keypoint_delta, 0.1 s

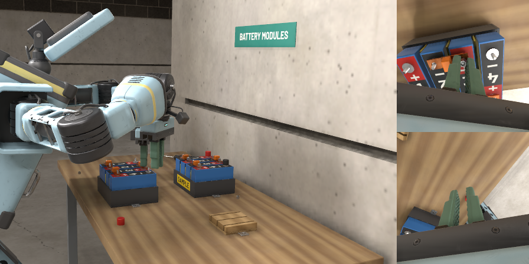R -104 297 1193, 0 100 0, -38 0 -92, 13. L -175 372 1501, 0 100 0, 2 0 -100, 9. Base. Camera 495, 0 17 98, 100 -3 0

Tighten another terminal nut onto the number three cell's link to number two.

R500500500 L500501500491500511510500488
